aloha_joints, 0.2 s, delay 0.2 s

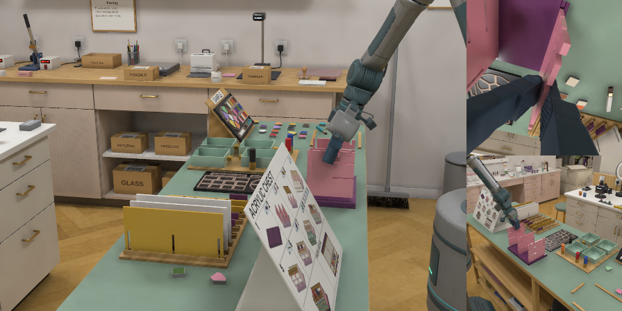R joints 34 20 127 37 22 -74, 460 -223 1003, 34 4 -94, -12 99 0, 4. Torso joints 235. Base. Camera 204 1395 1522, 30 -91 -30, -95 -31 -1
[0.593, 0.349, 2.210, 0.639, 0.384, -1.284, 0.05, 0.235, 0.000, 0.000, 0.000]

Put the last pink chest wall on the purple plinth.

[0.594, 0.357, 2.215, 0.653, 0.372, -1.300, 0.00, 0.235, 0.000, 0.000, 0.000]
